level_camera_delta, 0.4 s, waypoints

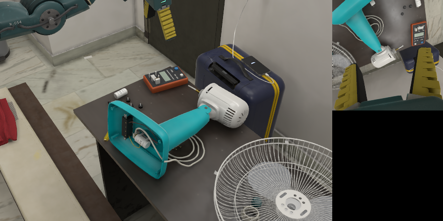R -17 597 1000, 8 99 13, -49 -7 87, 92. Base. Camera 1764, 0 68 74, 100 0 0

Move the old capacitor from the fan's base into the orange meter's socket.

R465555447532530484445
